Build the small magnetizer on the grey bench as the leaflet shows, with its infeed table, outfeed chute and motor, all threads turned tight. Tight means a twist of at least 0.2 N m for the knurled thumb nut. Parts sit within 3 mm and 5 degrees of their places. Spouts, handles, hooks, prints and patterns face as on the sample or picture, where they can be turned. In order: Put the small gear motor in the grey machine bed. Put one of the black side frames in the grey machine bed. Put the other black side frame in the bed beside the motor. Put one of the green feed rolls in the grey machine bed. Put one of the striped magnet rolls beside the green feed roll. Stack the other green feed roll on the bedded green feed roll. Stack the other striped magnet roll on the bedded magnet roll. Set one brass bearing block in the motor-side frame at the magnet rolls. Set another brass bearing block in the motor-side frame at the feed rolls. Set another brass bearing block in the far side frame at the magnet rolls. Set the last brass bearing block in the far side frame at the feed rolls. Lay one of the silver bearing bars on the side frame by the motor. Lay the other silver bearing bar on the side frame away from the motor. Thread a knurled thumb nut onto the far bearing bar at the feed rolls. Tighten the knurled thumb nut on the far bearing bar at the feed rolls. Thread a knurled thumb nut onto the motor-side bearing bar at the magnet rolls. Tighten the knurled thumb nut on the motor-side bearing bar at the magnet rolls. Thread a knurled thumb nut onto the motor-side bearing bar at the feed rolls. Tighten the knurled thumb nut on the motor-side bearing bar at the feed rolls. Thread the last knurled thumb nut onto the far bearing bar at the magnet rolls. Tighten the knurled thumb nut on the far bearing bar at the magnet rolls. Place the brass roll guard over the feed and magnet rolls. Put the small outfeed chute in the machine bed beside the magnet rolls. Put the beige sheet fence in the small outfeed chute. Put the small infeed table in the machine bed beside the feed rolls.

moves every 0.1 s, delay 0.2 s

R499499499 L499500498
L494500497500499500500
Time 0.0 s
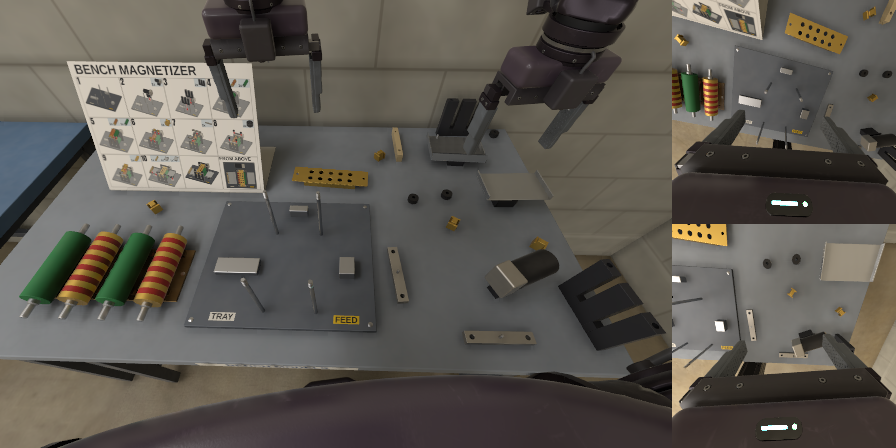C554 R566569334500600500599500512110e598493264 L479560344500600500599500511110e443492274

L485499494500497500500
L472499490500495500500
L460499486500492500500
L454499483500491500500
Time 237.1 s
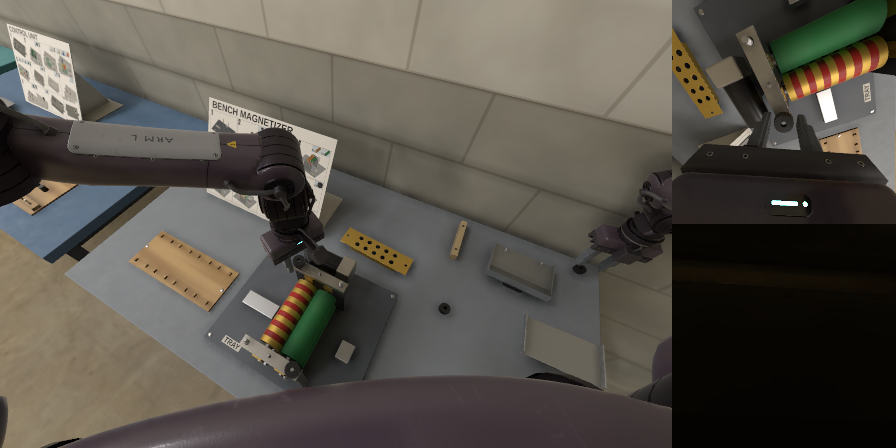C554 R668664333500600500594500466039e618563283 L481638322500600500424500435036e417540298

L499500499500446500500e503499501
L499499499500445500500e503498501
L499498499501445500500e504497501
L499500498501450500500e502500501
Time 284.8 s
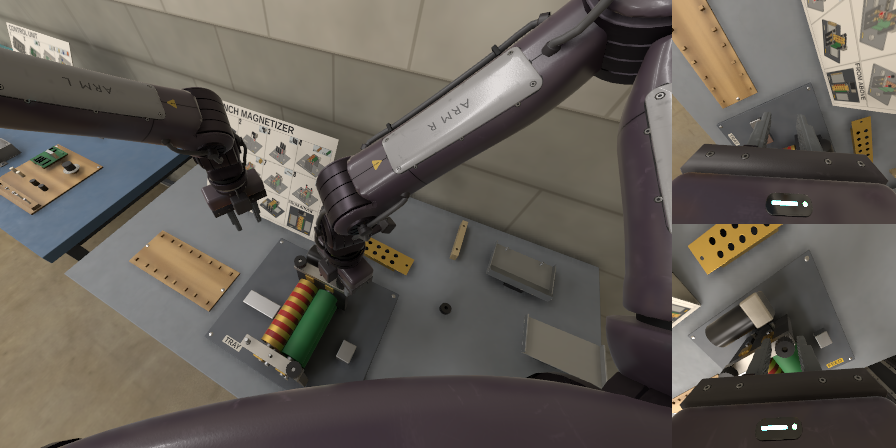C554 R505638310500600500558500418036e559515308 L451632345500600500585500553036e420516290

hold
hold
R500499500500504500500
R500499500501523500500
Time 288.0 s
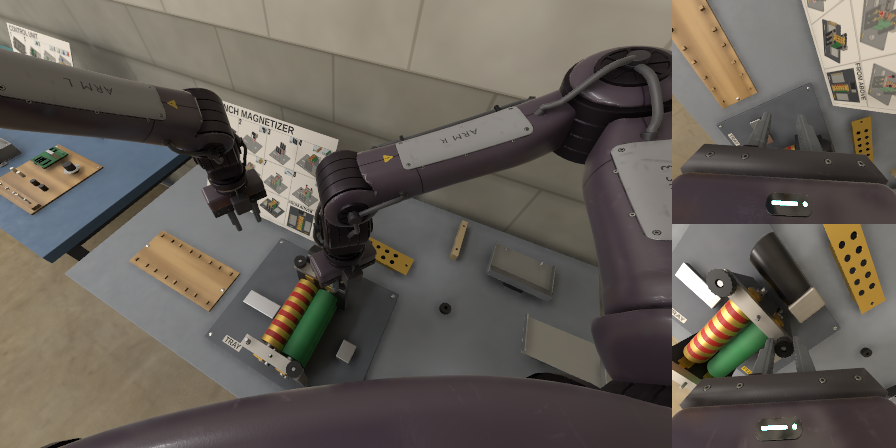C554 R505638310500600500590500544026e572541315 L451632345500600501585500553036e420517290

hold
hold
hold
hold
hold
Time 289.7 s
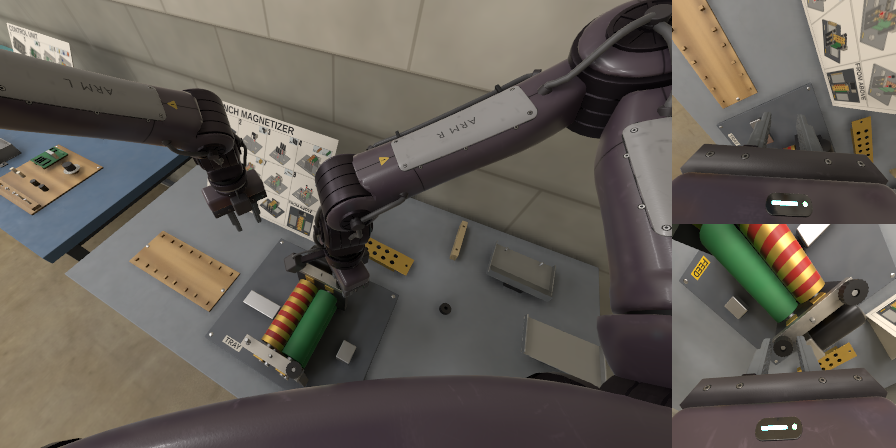C554 R505639310500600501448500586036e568531313 L451632345500600500585500553036e420517290

R500499499500447500500
R500499499500447500500
R500500499500447500500
R501500499500447500500e490487495
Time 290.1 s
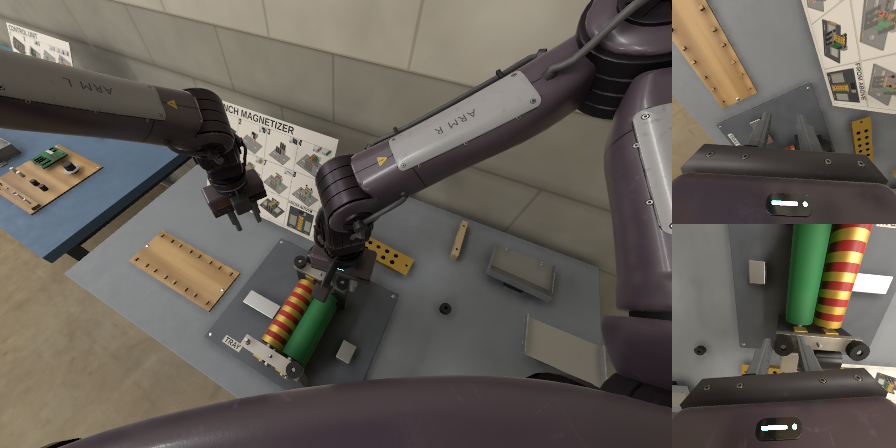C554 R505638310500600501402500522036e565525311 L451632345500600500585500553036e420517290

R501499498500447500500
R500499499500447500500
R500499499500447500500e489489495
R501499499500447500500
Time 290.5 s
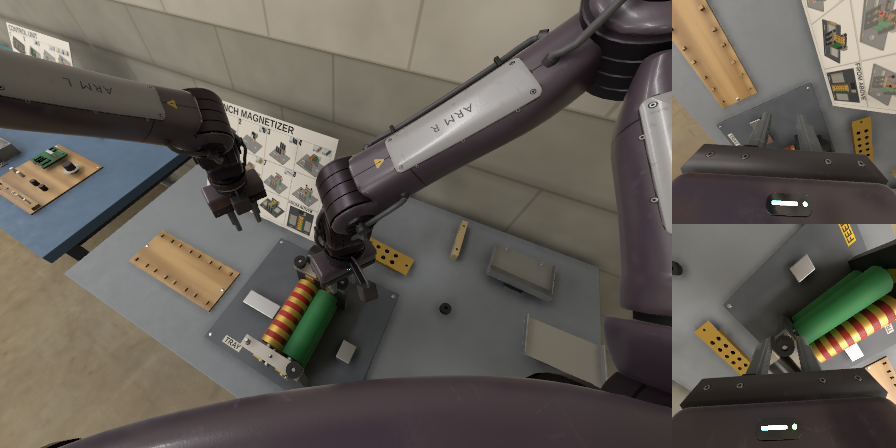C554 R505638310500600500417500444036e561519309 L451632345500600500585500553036e420516290

R500499499500447500500e496497499
R500500499500447500500e500503501
R501500500500448500500e501503501
R501499499500447500500e501502501
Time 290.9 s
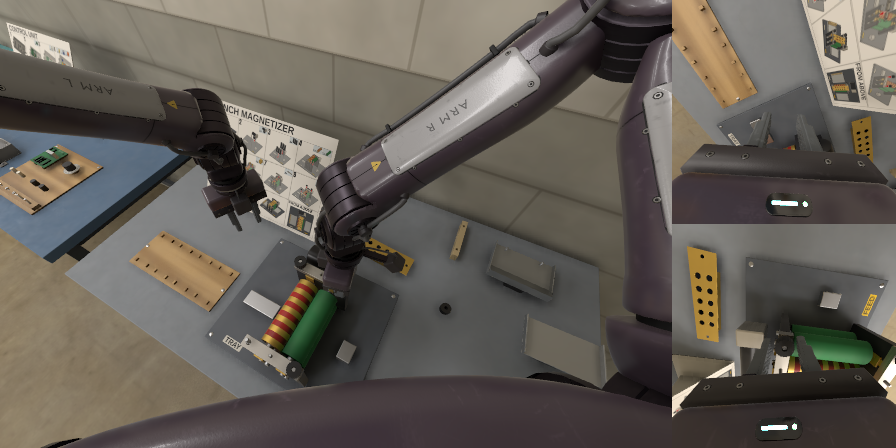C554 R505638310500600500483500401036e558515308 L451632345500600500585500553036e420517290

R500499499500459500500e502504503
R500500499500481500500
R501500499500495500500
hold
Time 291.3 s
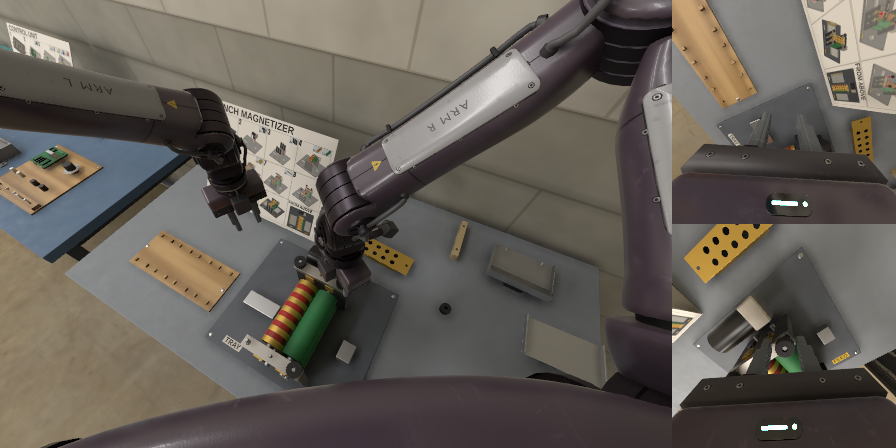C554 R505639310500600500554500416036e559516308 L451632345500600500585500553036e420517290

R501499499500500500464
R500499499
hold
hold
hold
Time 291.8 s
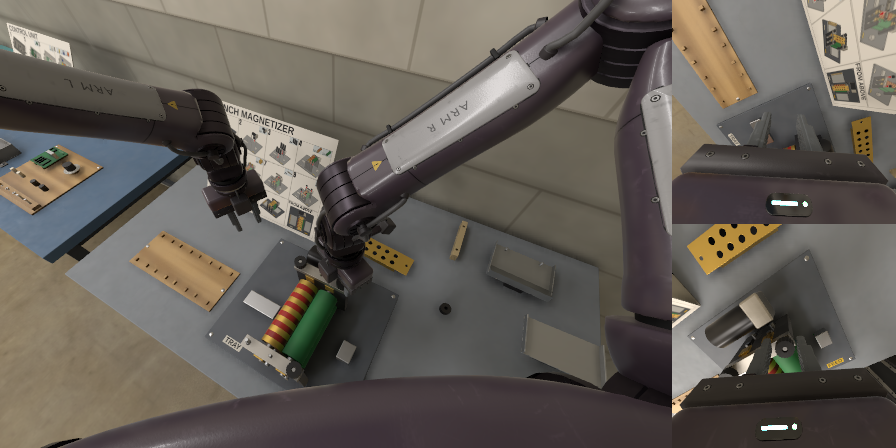C554 R505639310500600500558500418036e559516308 L451632345500600500585500553036e420517290

hold
hold
hold
hold
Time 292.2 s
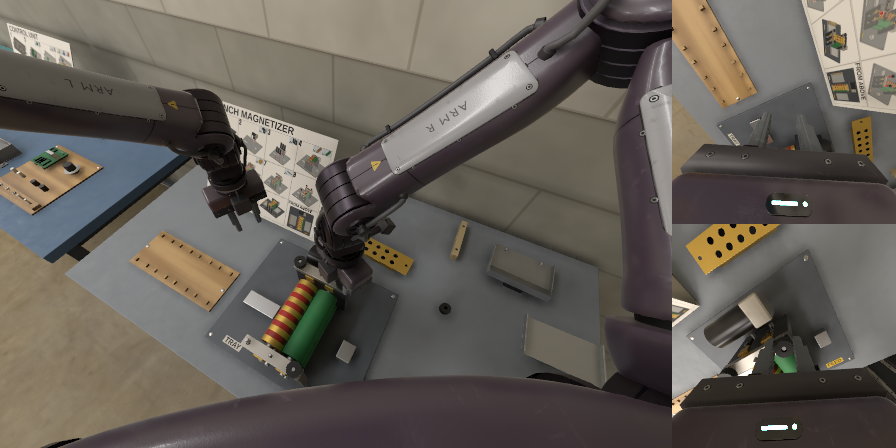C554 R505639310500600500557500418026e559517308 L451632345500600500585500553036e420517290

hold
R500499500501523500500
R500499500501545500500
R500499500501552500500
R500499500501553500500
R500499500501553500500
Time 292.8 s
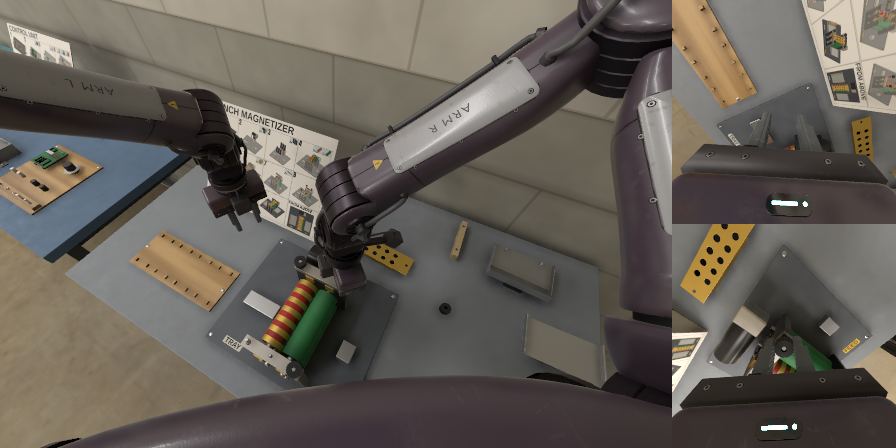C554 R505639309501600500518500402026e561519309 L451632345500600500585500553036e420517290

R500499501501552500500e507512504
R500499501501552500500
R500499501501553500500
R500499501501553500500e505512503
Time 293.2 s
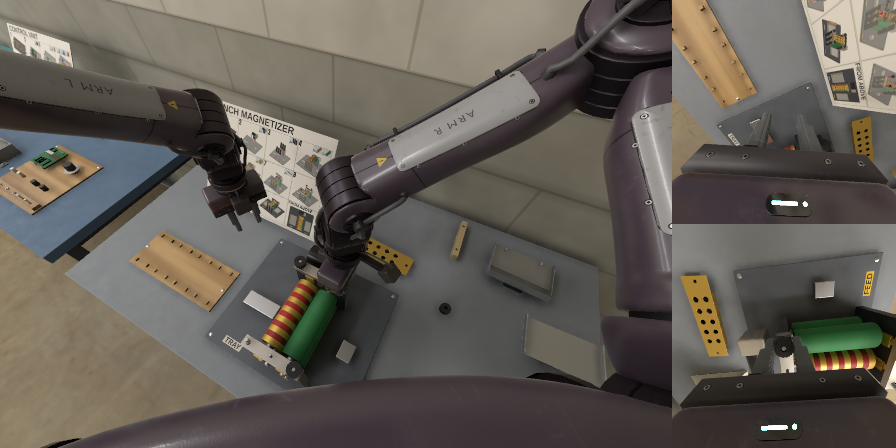C554 R505639309500600499443500418026e565525312 L451632345500600501585500553036e420517290

R500499501501553500500
R500499501501553500500
R500499501501553499500
R500499501501553499500e501509502
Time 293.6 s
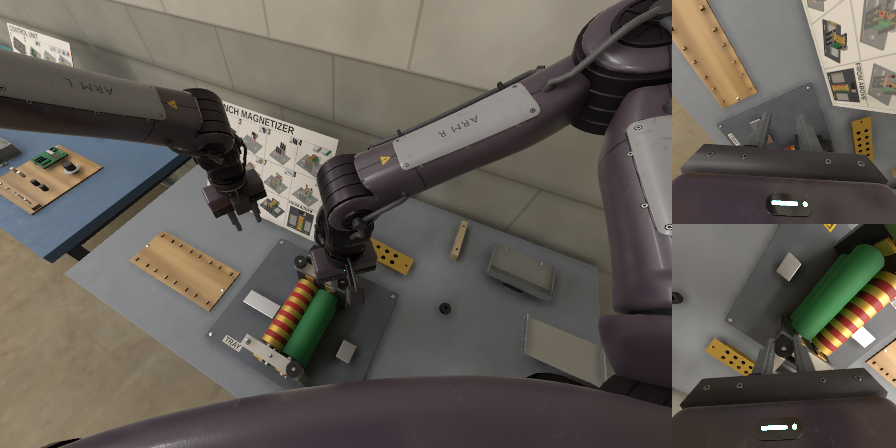C554 R505639309500600499401500484026e568531313 L451632345500600501585500553036e420517290

R500499501501553499500
R501499501501553499500
R501499501501553499500
R501499501501553500500e501510501
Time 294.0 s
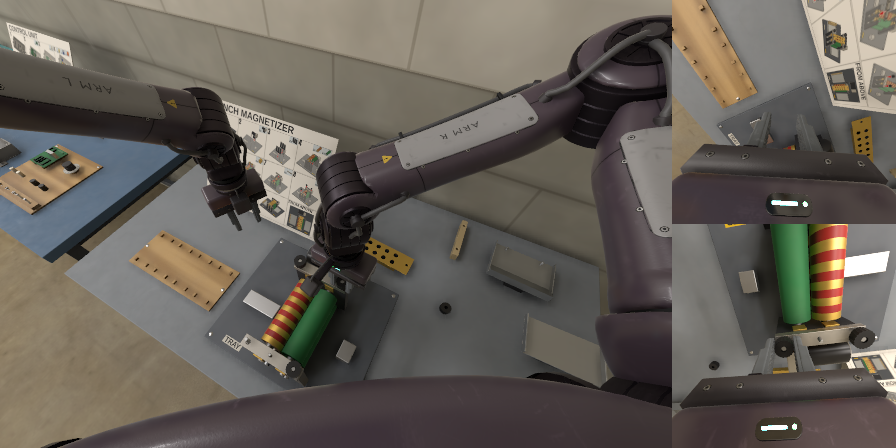C554 R505638309500600500420500560026e571535314 L451631345500600501585500553036e420516290

R501499501500554500500e502506501
R500499500500555500500e498498500
R499499500501555500500
R499499500501554500500e502505501
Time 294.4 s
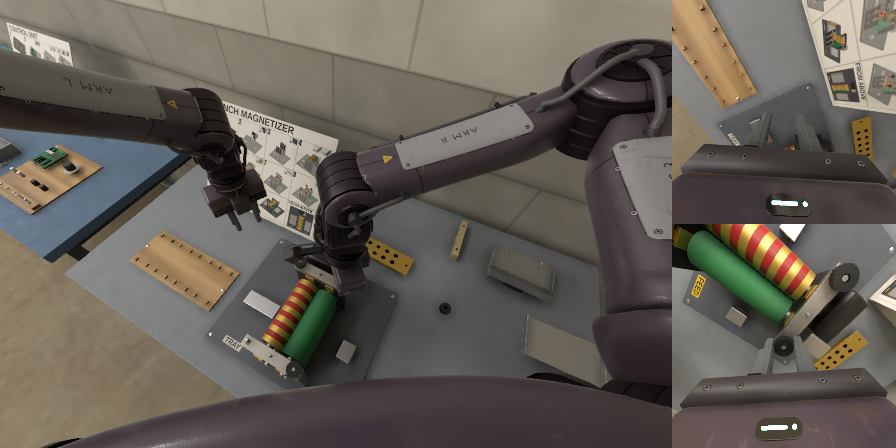C554 R505639310500600500486500599026e572540315 L451632345500600501585500553036e419517290

R500499501501551500500e499496500
R500499501501532500500
R500499501501512500500
R501499500
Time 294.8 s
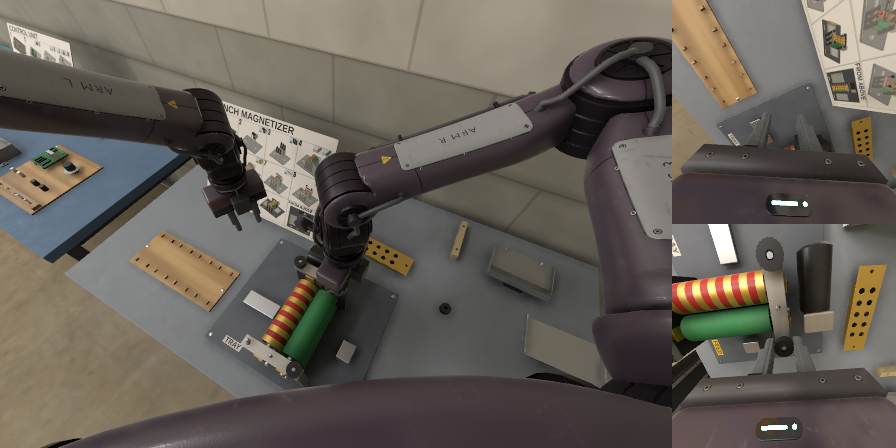C554 R505639310501600500556500583026e572539315 L451632345500600501585500553036e420517290

hold
R501499500500504500500
R501499500500515500500
R501499500501527500500e503504501
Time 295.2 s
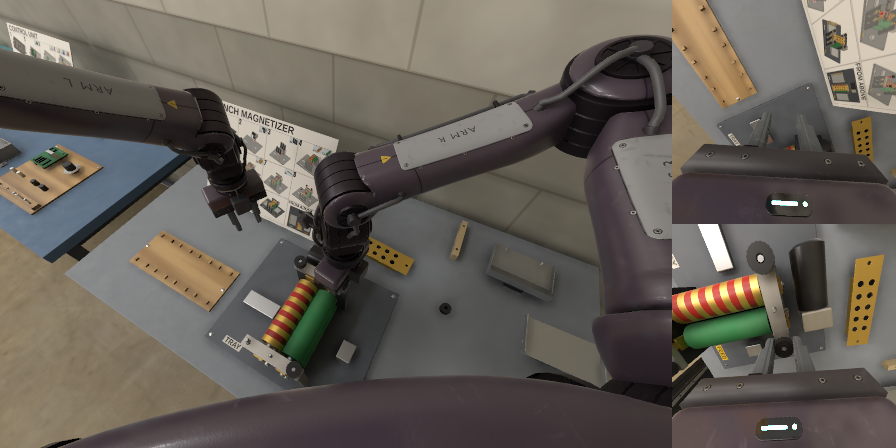C554 R505639310501600500559500581025e571539315 L451632345500600500585500553036e420517290

R501499500501532500500
R501499500501531500500
R501499500500519500500
R501499499500507500500
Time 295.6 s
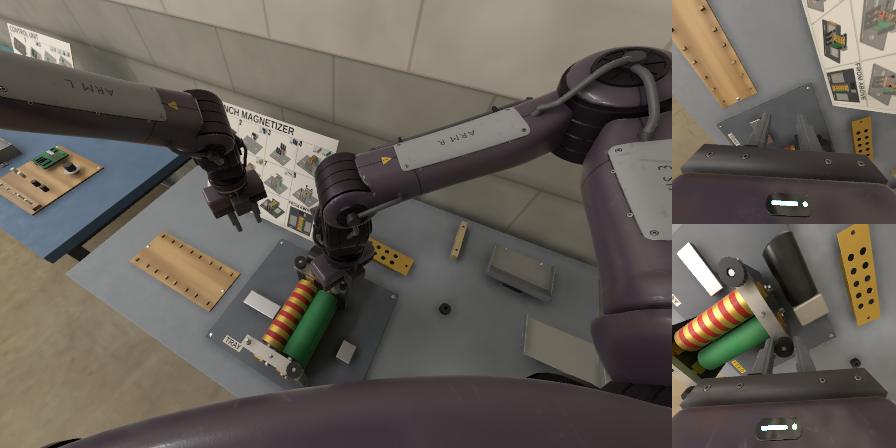C554 R505639310501600500584499554026e572541315 L451632345500600501585500553036e420517290

hold
hold
R501499499501501500511
hold
R501499499500501500500
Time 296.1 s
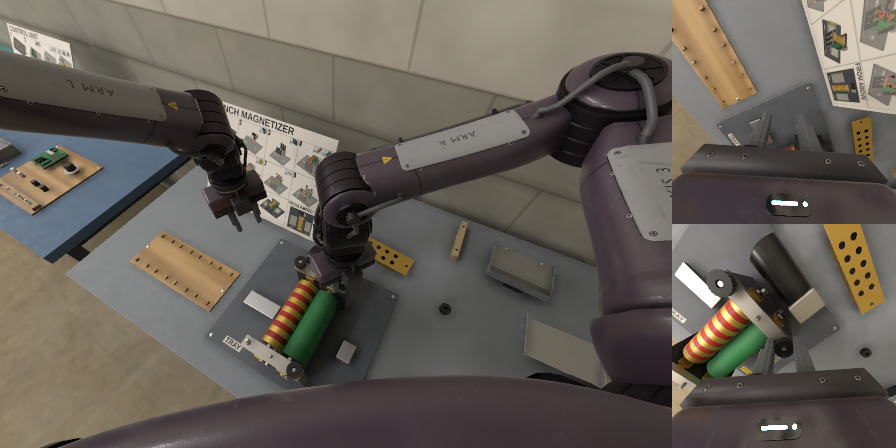C554 R505639310500600500589499545025e573543315 L451632345500600500585500553036e420517290

hold
R500498499 L499499499
R500493499 L493499498500499500500
R500485499e502489498 L486499497500497500500
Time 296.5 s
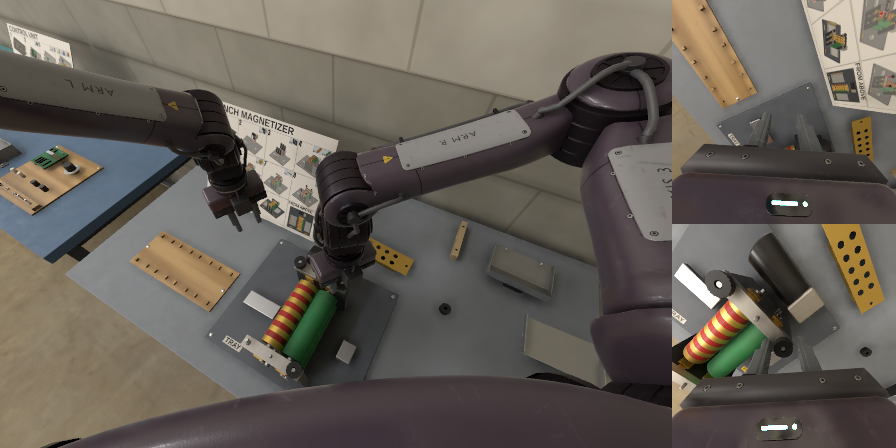C554 R505639310500600500590500544036e573543315 L451632345500600500585500553036e420517290

R502477498e503476495 L476499496500495499500
R506473497500501500500e506472492 L470499495500494499500
R514477495500503500500e516481491 L474499495500494500500e483506494
R523483494500504500500 L483499496500495500500
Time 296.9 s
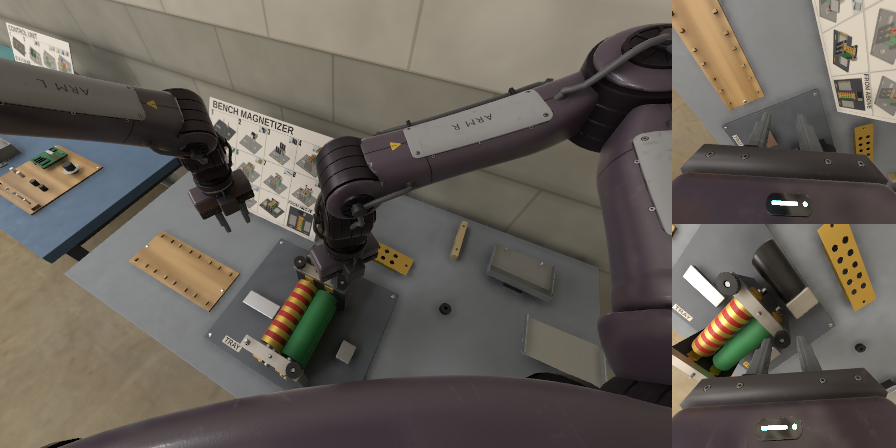C554 R506631310500600500590500544036e573537313 L443632344500600500582500558036e415516288

R524490495500504500500 L493500498500497500500
R519496496500503500500e516495493 L500499499500499501500
R511499497e508495496 L501499499
Re502498499
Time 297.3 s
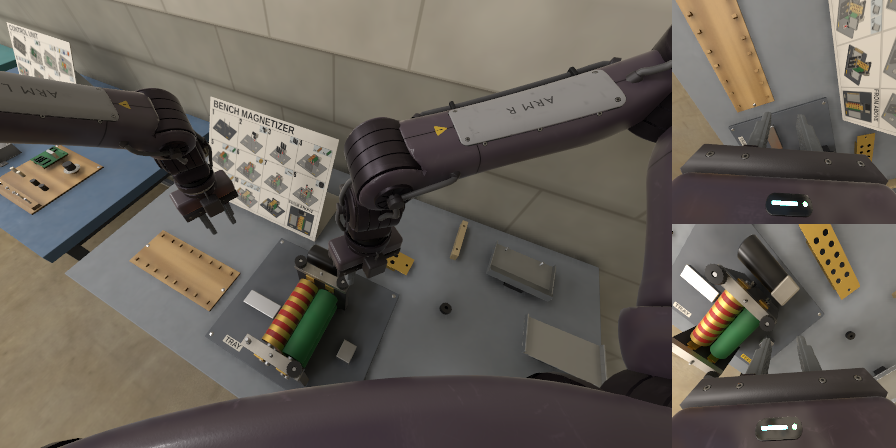C554 R513625308500600500592500539036e583531310 L436632343501600500578499562036e410517286

hold
hold
hold
hold
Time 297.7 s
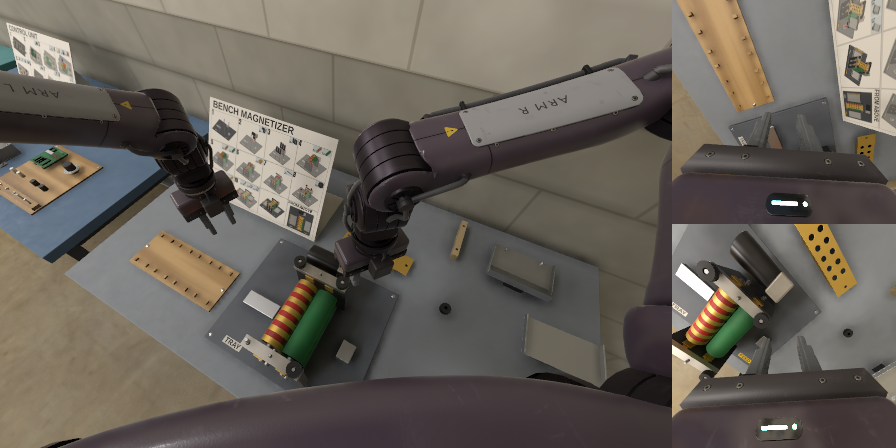C554 R516625307500600500592500538036e585529308 L436632343500600500578500562036e410517286

R502499498
hold
hold
R500500499
hold
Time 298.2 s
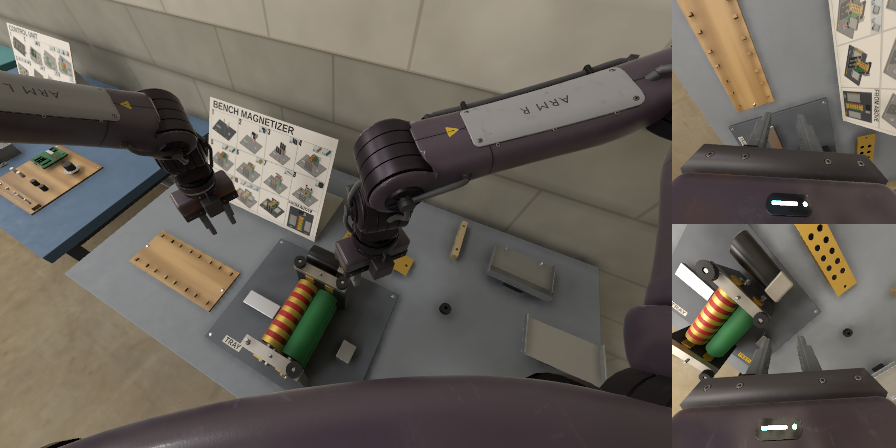C554 R516624307500600500592500538036e585529308 L436632343500600500578500562036e410517286

hold
B500504501
B500515502
B499529503
B499540504
B499544505
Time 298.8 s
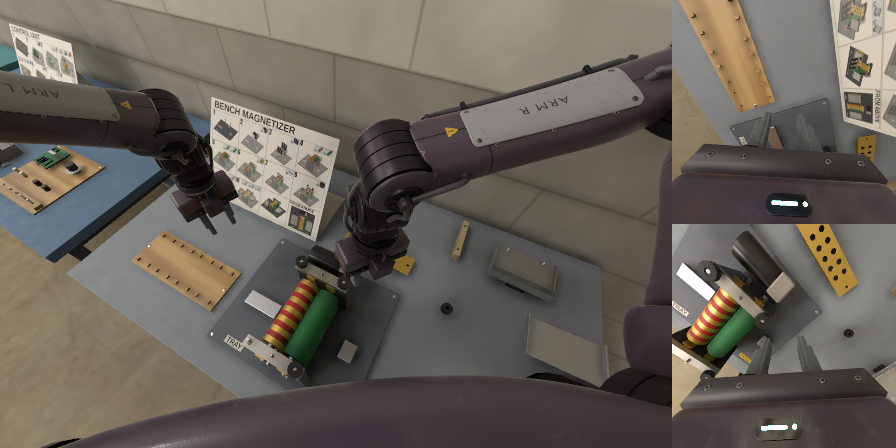C554 R516625307500600500592500538036e582529308 L436632343500600500578500562036e407517285

B499540505
B499530503
B500515501
hold
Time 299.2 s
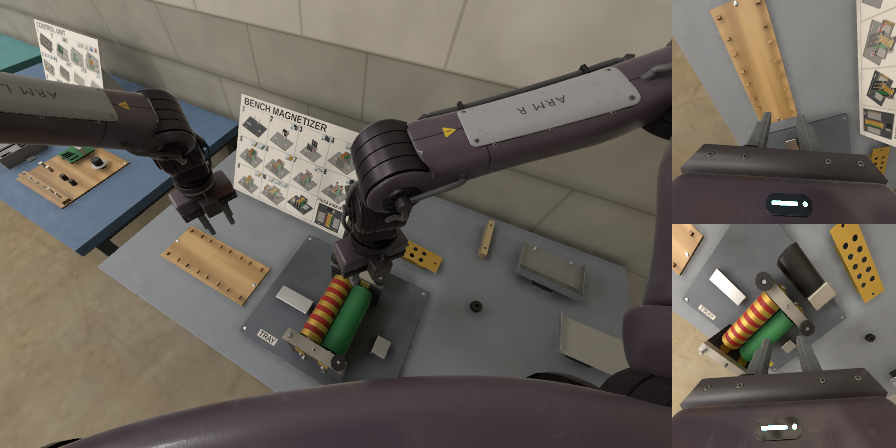C554 R516624307501600500592499538036e586529308 L437632343501600500578499562036e412517286

hold
hold
R496499498500500500500
hold
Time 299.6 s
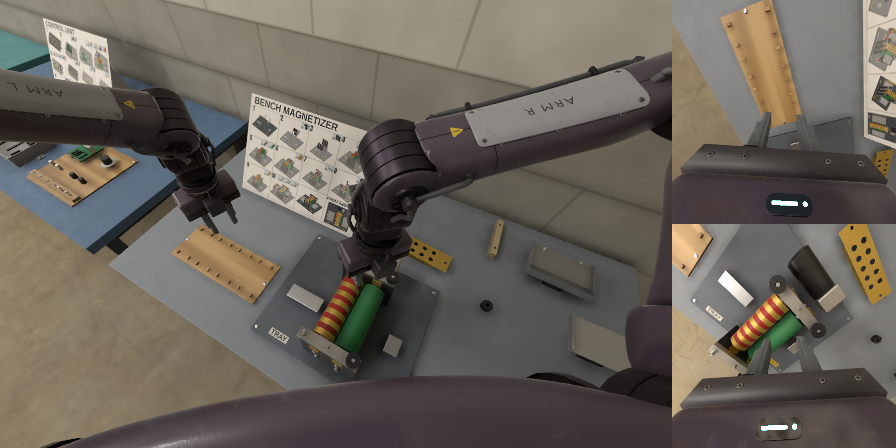C554 R517625307500600500593500538036e586530308 L437632343500600500578500562036e410517286

hold
R500499499
hold
hold
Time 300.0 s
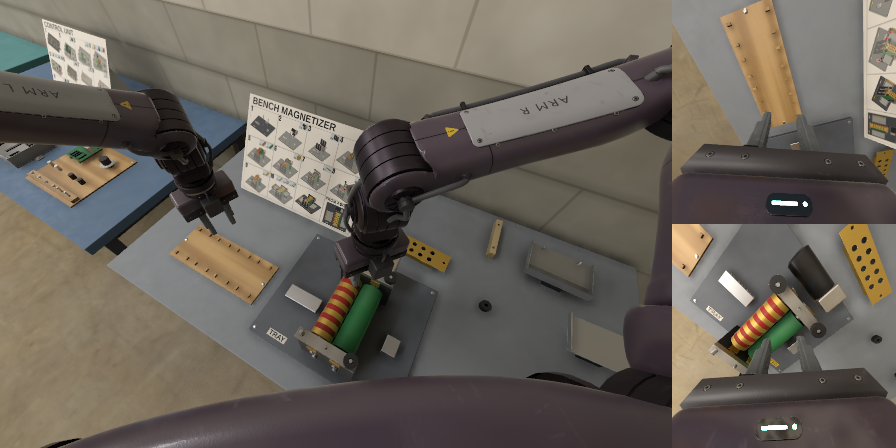C554 R516625307500600500592500538036e585530308 L436632343500600500578500562036e410517285

R509502499500497500503 L499499501500496500500
R517504498500492500500 L494499503500492500500
R527506498500488500500 L491499506500488500500e495510503
R535509499500485500500 L490499508500484500500e491516503
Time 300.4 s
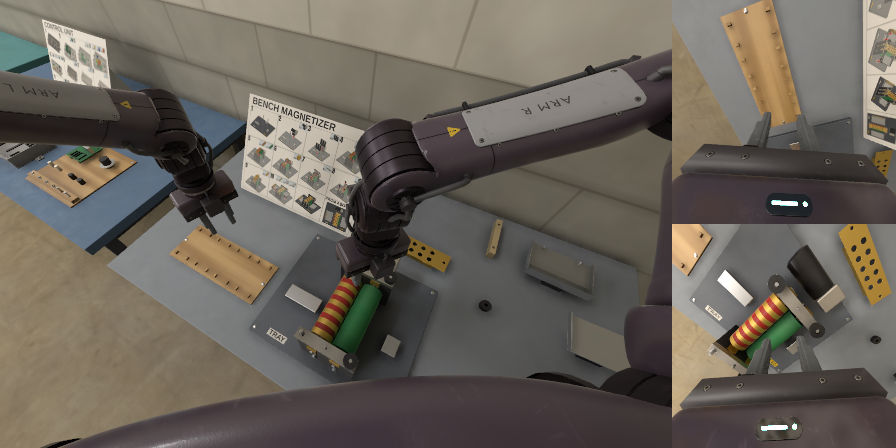C554 R517625307500600500592500540036e586530307 L436632343500600500577500564036e409518286

R540511499500482500500 L488500509500482500500e491518503
R541511499500482500500 L487500509500482500500e493517504
R541510499500482500500 L487499509500482500500e496514504
R541511499501482500500 L487499509500482501500e498513504
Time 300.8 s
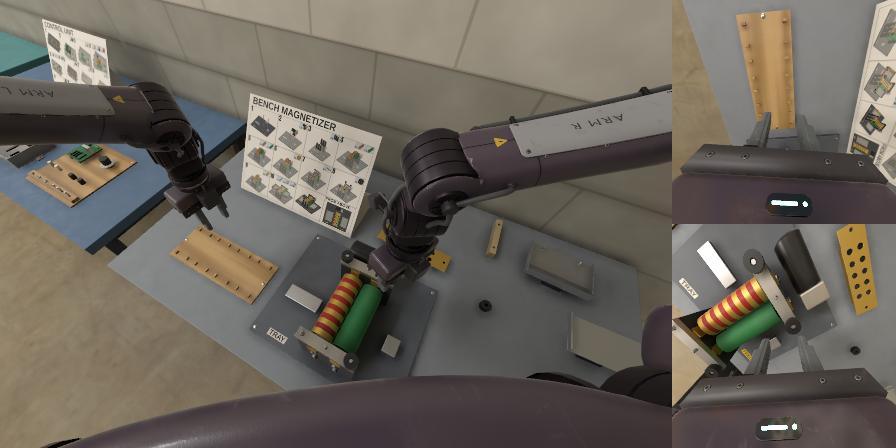C554 R532629307500600500581500559039e600532300 L431632347500600500560500580036e406523286

R540512499501482500500 L488499508500482501500e498515505
R540513500500482499500 L488499509500482500500
R540513501500482499500 L487500509501482500500
R540514501500482500500 L488500509501484500500
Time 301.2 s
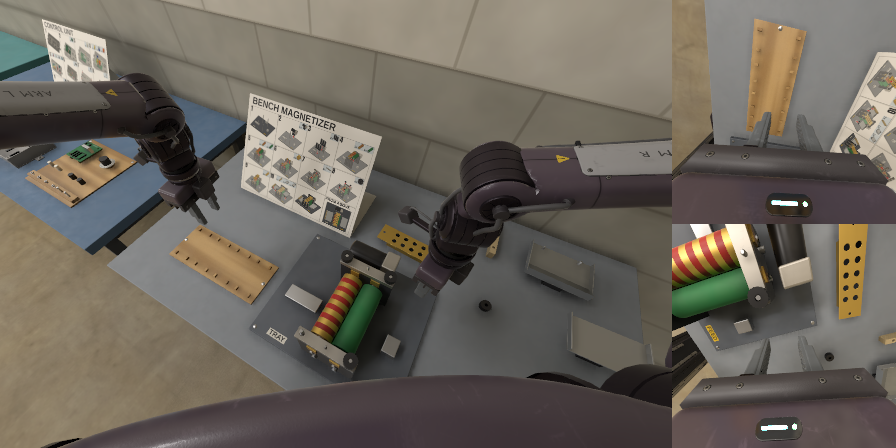C554 R549634307499600500562500579039e615538287 L426632352500600500536500593036e403529287

R540514501500482500500 L490499506500487500500
R540515501501481499500e516520467 L493499504500491500500
R538516501501481499500e513520469 L496499501500495500500
R537517501500482500500
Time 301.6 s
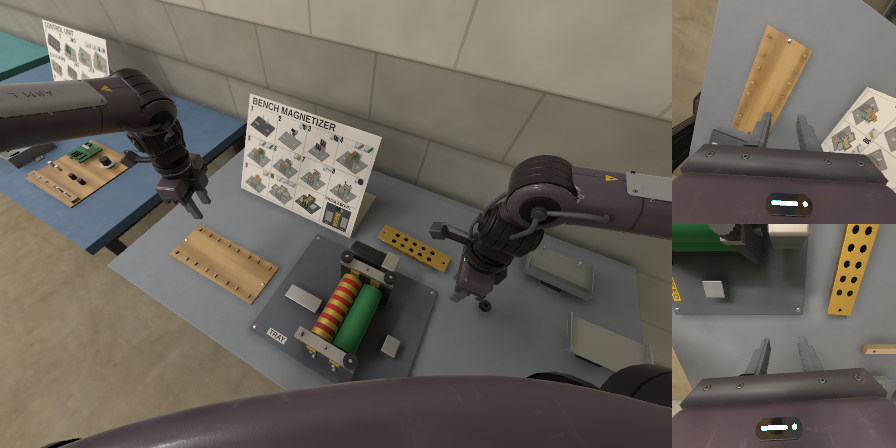C554 R565640308499600500541501591039e626546271 L421632356500600500514500599036e403532288

R534519501500482500500
R531522501500482499500
R529525501501482499500
R525528501501483500500
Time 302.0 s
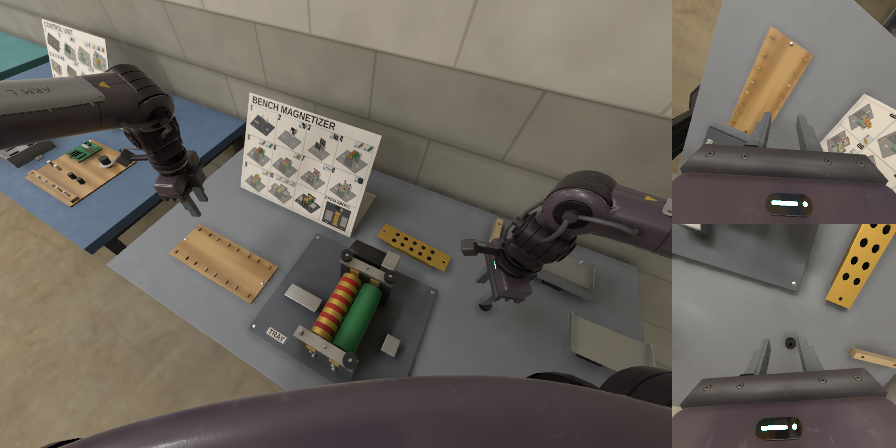C554 R584648309499600500511500599039e630553257 L419631357500600500508500600036e403532288

R518526500500487500500 L499500499
R510520500500493499500
R503511499501497499500
R500502499501499500500
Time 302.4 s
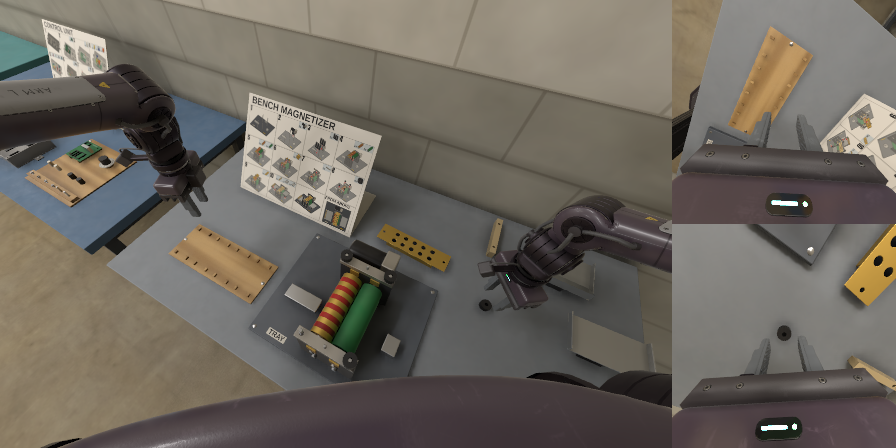C554 R595660310499600500487500599039e630554255 L419631357500600500508500600036e403532288

hold
hold
R499499499
hold
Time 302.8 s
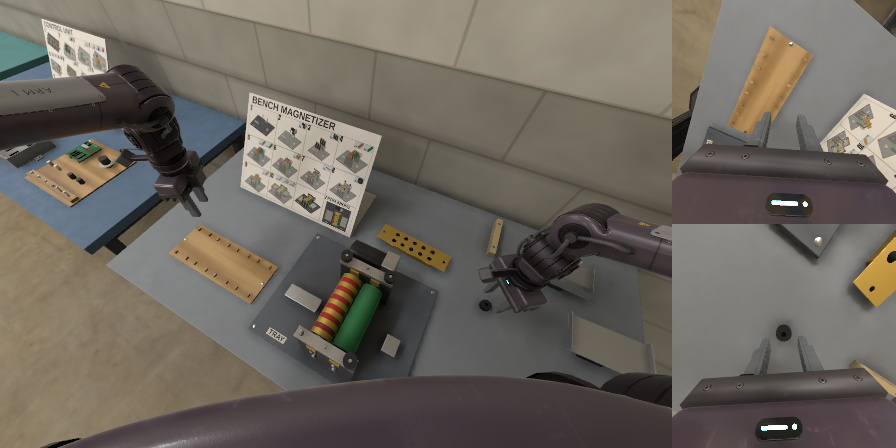C554 R596663310500600500485500599039e630554256 L419631357500600500508500600036e403532288

R498499499
R497499499
hold
hold
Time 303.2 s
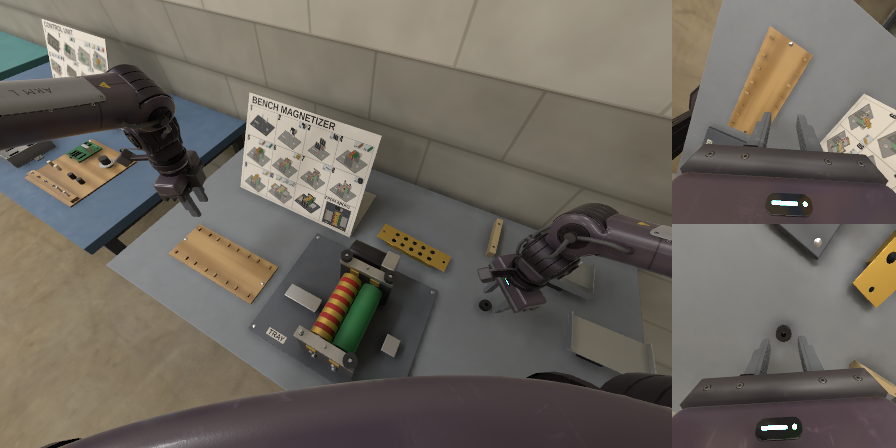C554 R596663310500600500485500599039e630554256 L419631357500600500508500600036e403532288

hold
R499510499
R499520499
R499522499
R499518499e496504514 Le503502503
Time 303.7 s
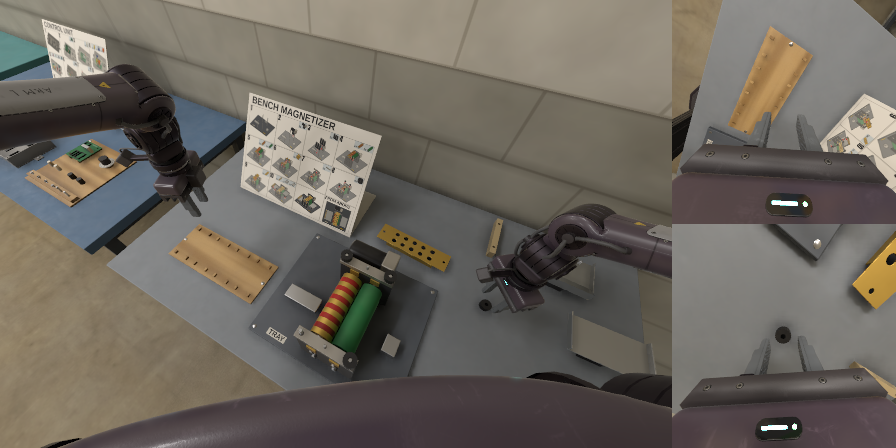C554 R595665310500600500485500599039e630554258 L419631357500600500508500600036e403532289

R499510499e498504507
hold
hold
R500498499500500500497
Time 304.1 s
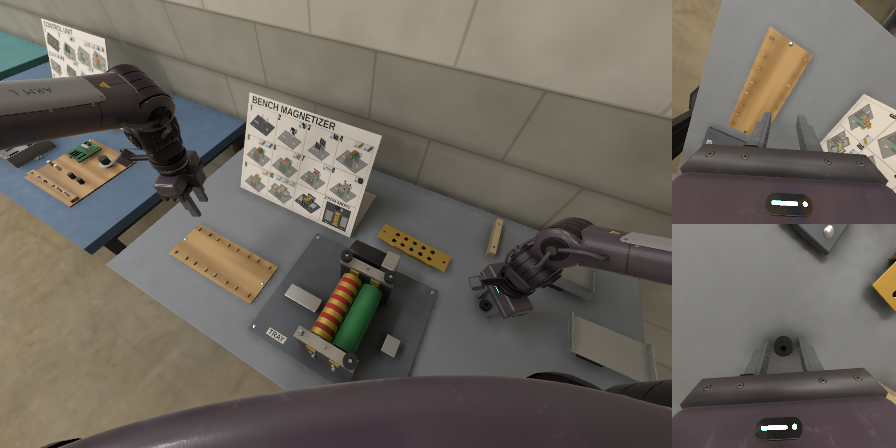C554 R595673309500600500485500599039e629555263 L419631357500600500508500600036e403532288

hold
hold
R499499499500500500497
R499499499
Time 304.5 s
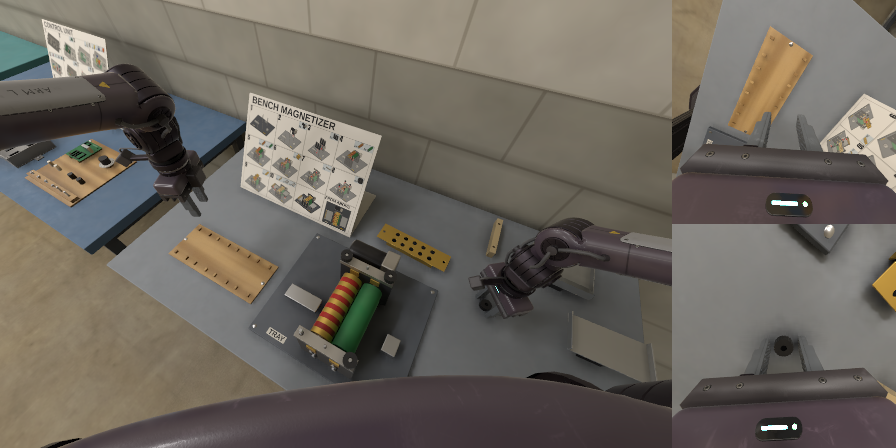C554 R595673310500600500485500599036e629555263 L419631357500600500508500600036e403532288

R499499499500500500497
hold
R499499499500500500497
hold
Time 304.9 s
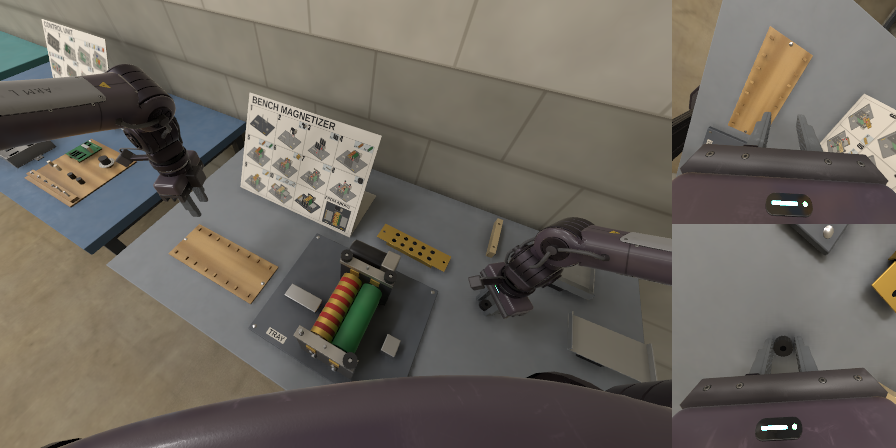C554 R595673310500600500485500599030e629555263 L419631357500600500508500600036e403532288

R500499499500500500497
hold
R499499499501500500497
R499499499
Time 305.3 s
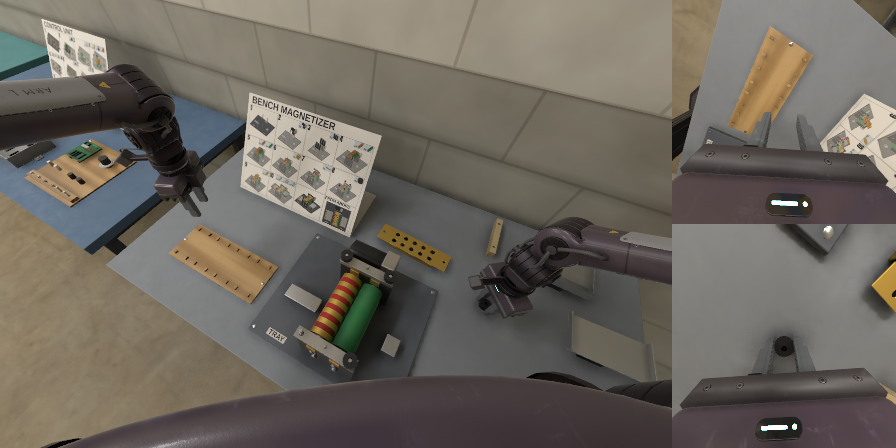C554 R595673310499600500485500599026e629555263 L419631357500600500508500600036e403532288

hold
hold
hold
R499489499
R497477499500499499500
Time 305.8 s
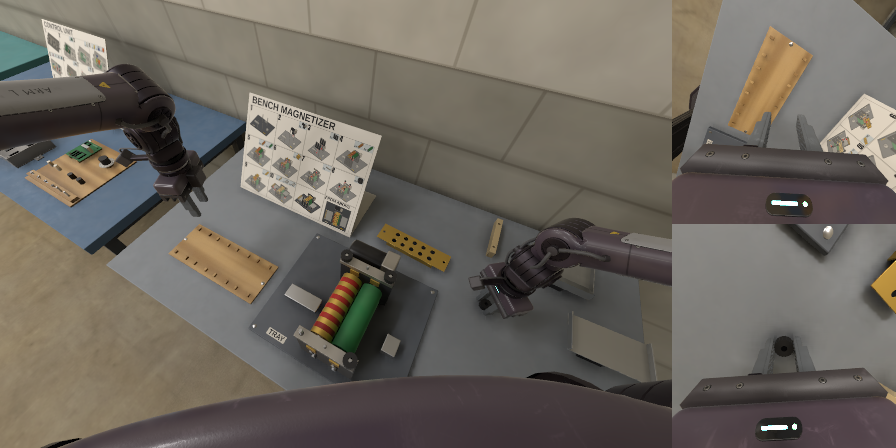C554 R595673310499600500485500599026e629555263 L419631357500600500508500600036e403532288

R488468497500494500500
R477464494500489500500
R468465492500485500500
R462468492499482499500
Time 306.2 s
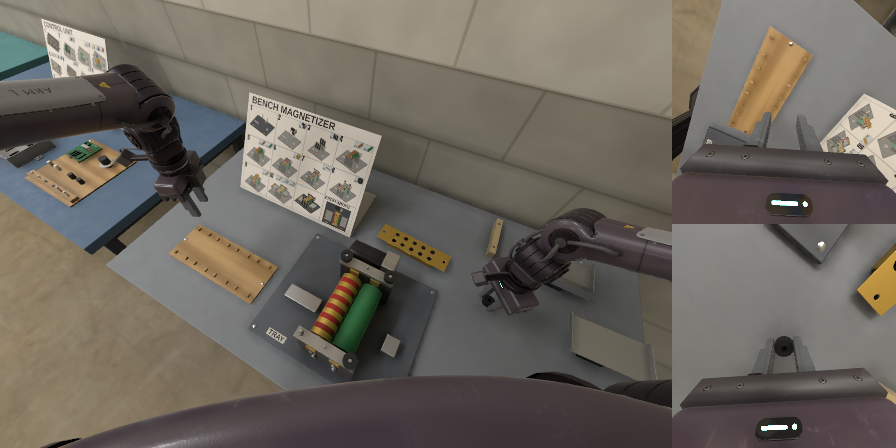C554 R593664309499600500481499598026e630554258 L419631357500600500508500600036e403532288

R459472492499482499500
R457475491500482500500
R456477490500481501500
R455478489500481500500 L500499498
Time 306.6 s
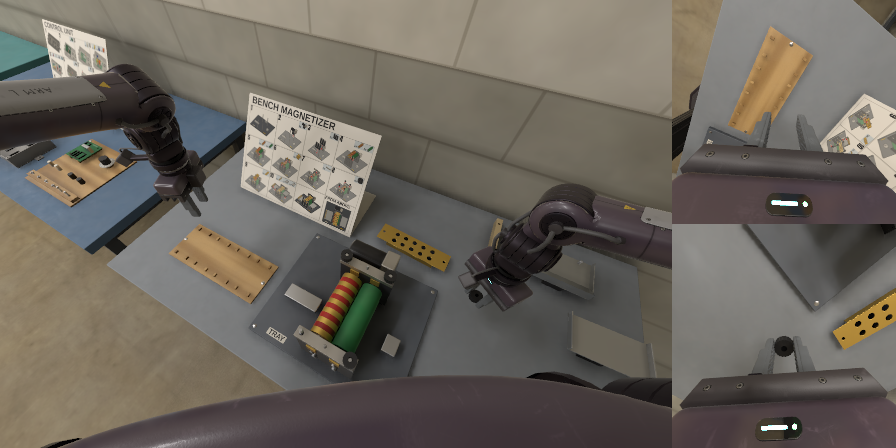C554 R577650307500600500457500590026e629553262 L419631357500600500508500600036e403532289

R453480489500482500500
R452481489499482500500e471486549
R451482489499482500500e465481550
R450482489500482500500e458475548
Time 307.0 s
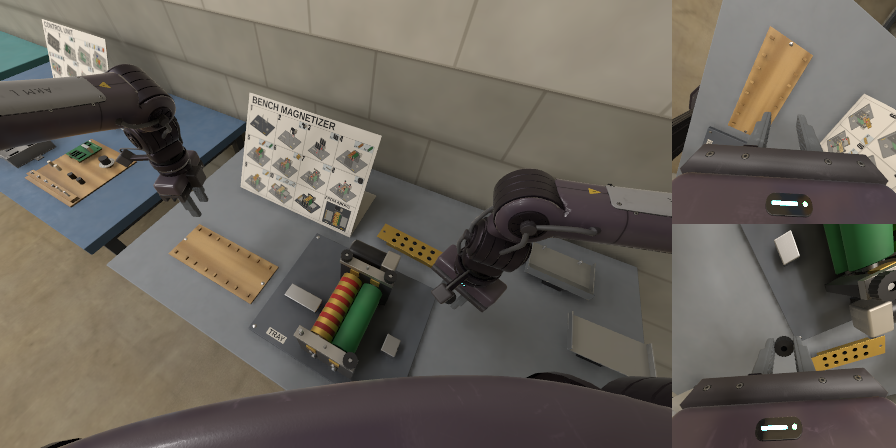C554 R557641303500600501433500574026e623550278 L419631357500600500508500600036e403532288

R451482488500482500500e451471543
R451482487500481500500e448473537
R450482487500481501500e445471529
R451483486500481501500e443474522
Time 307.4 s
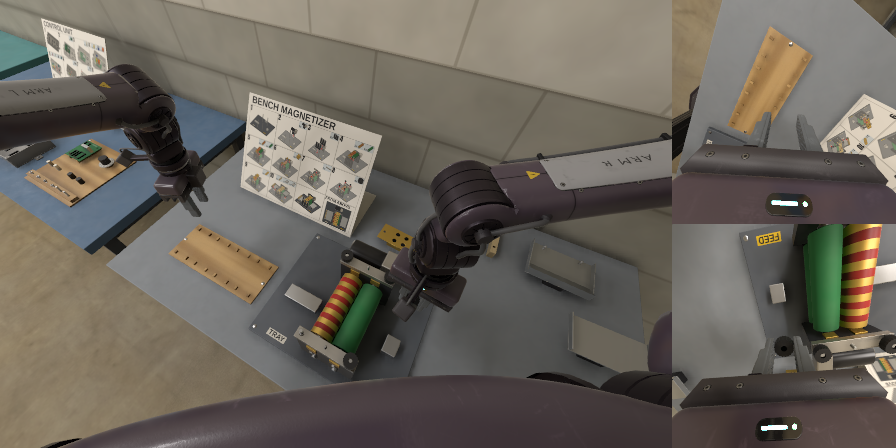C554 R536633298501600500415500553026e604539298 L419631356500600500508500600036e403532288

R452484487500482500500e445482518
R452486487499482500500e447488513
R452491487499481501500
R453496486500481501500
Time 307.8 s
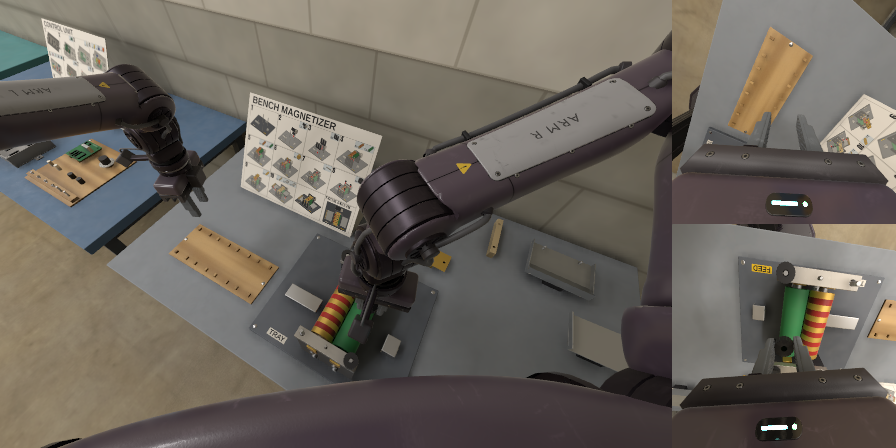C554 R515626293501600500404501527026e580528309 L420631356500600500508500600036e404532288

R456505487500482500500
R461514488500483500500
R473519492500488501500
R486519495500493501500
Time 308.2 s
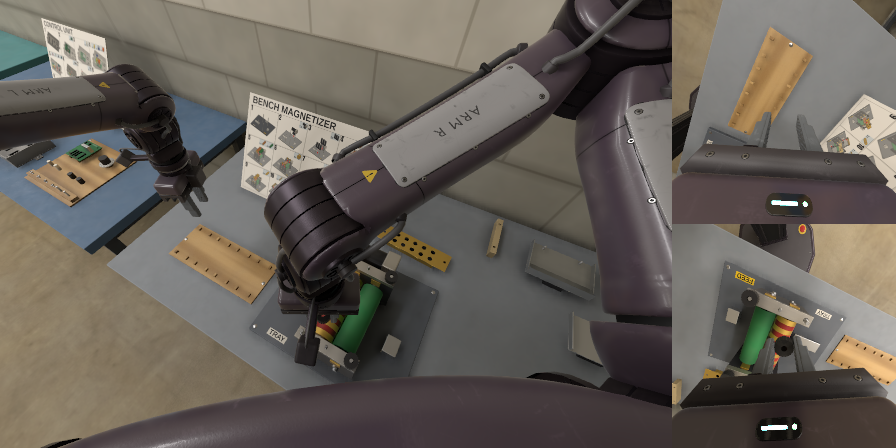C554 R494624287501600500400501498026e556526313 L420631356500600500508500600036e404532288

R496512498
hold
hold
R501499499
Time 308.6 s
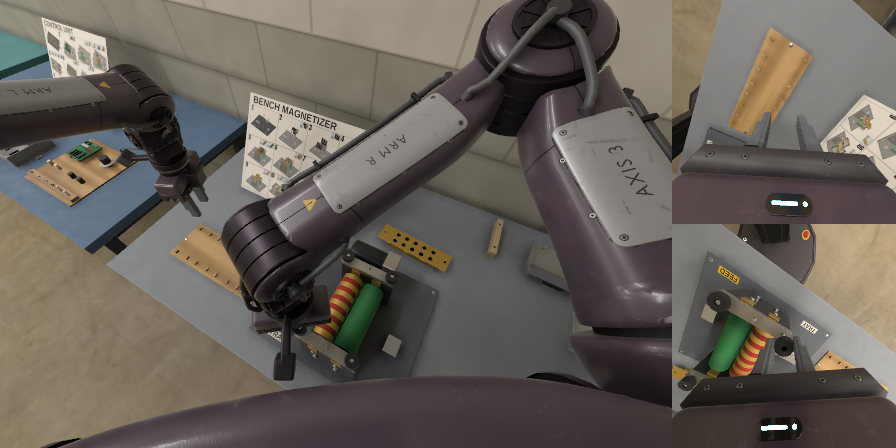C554 R486632285501600499401501485026e546531313 L420631356500600500508500600036e404532288

hold
hold
R502499499
R503499499
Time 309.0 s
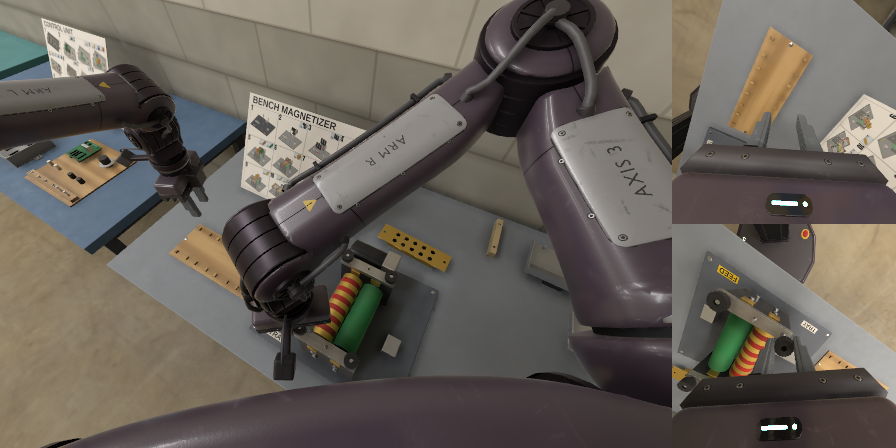C554 R485632285500600500401500486026e545531313 L420631356500600500508500600036e404532288

hold
hold
hold
R501503498
